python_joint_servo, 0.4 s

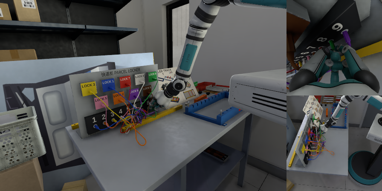R joints -15 58 99 141 27 34, 704 247 60, 58 45 -68, -67 -22 -71, 26, tips 0 17 121, 8 4 146, -15 -21 74, 13 -15 97, -10 5 147. Torso joints 765. Base. Camera -130 504 386, 94 -23 -27, -26 -96 -7
arm.servo_j([-0.260, 1.010, 1.723, 2.453, 0.470, 0.594])
arm.gripper.move(0.026)
arm.move_thumb(0.000, 0.017, 0.121)
arm.move_index(0.008, 0.004, 0.146)
arm.move_middle(-0.015, -0.021, 0.074)
arm.move_ring(0.013, -0.015, 0.097)
arm.move_little(-0.010, 0.005, 0.147)
torso.move(0.765)
base.move(0.000, 0.000, 0.000)

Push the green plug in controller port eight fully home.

arm.servo_j([-0.261, 1.009, 1.764, 2.521, 0.516, 0.522])
arm.gripper.move(0.032)
arm.move_thumb(0.000, 0.028, 0.102)
arm.move_index(0.003, -0.005, 0.145)
arm.move_middle(-0.013, -0.019, 0.089)
arm.move_ring(0.013, -0.017, 0.093)
arm.move_little(0.000, -0.004, 0.142)
base.move(0.001, 0.000, 0.000)
